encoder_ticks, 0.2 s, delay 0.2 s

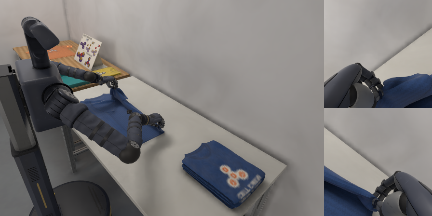R joints 47 46 -75 109 -4 -55 78, 590 -150 60, 43 5 -90, 89 12 43, 0, tips 16 44 122, 20 59 125, 4 58 125, -12 53 122, -28 55 109. L joints 15 74 -39 124 3 -52 79, 522 348 116, 42 6 -91, -90 -12 -43, 0, tips 16 -46 121, 20 -60 126, 4 -57 125, -13 -53 122, -27 -55 109. Torso joints 700. Base. Camera -37 -1074 876, 49 70 -52, 83 -55 5
2579,2568,1197,3285,1998,1425,2936,0,16,44,122,20,59,125,4,58,125,-12,53,122,-28,55,109,2223,2887,1608,3464,2077,1454,2944,0,16,-46,121,20,-60,126,4,-57,125,-13,-53,122,-27,-55,109,700,0,0,2048

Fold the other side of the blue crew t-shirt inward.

2525,2580,1206,3306,1893,1431,2988,0,19,68,109,20,41,118,5,50,121,-12,54,122,-28,55,109,2093,2910,1615,3500,1876,1453,3098,0,19,-70,109,20,-41,118,5,-50,121,-13,-53,122,-27,-55,109,700,0,0,2048
